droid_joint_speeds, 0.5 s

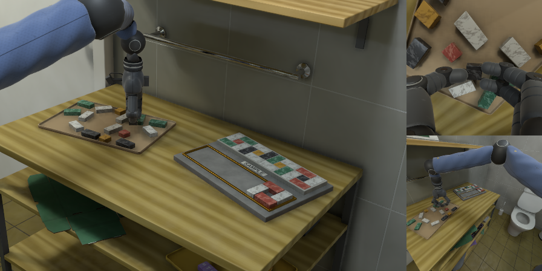R joints 111 14 -122 72 -70 27 101, 938 -78 41, 0 1 -100, 70 71 0, 20, tips 0 -22 159, 15 20 160, -15 20 160. Torso joints 540. Base. Camera -149 -1284 793, 69 57 -44, 66 -75 5

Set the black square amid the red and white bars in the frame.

[0.06, 0.22, 0.00, 0.08, -0.08, -0.02, 0.14, 0.97, 0.000, 0.000, 0.000, 0.000, 0.000, 0.000, 0.000, 0.000, 0.000, 0.000, 0.000, 0.000, 0.000]
